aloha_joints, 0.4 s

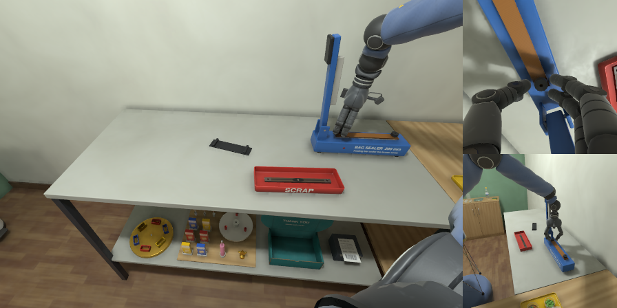R joints -18 125 -11 100 -51 29 -11, 604 -748 103, 3 4 -100, -56 83 2, 33, tips 0 -28 177, 15 27 178, -15 27 178. Torso joints 567. Camera 131 -45 591, 69 -32 -65, -42 -91 0
[-0.309, 2.183, -0.184, 1.741, -0.884, 0.505, -0.197, 0.21, 0.000, -0.028, 0.177, 0.015, 0.027, 0.178, -0.015, 0.027, 0.178, 0.567]

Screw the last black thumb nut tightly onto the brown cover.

[-0.339, 2.289, -0.287, 1.760, -0.695, 0.554, -0.972, 0.16, 0.000, -0.022, 0.177, 0.015, 0.022, 0.178, -0.015, 0.022, 0.178, 0.567]
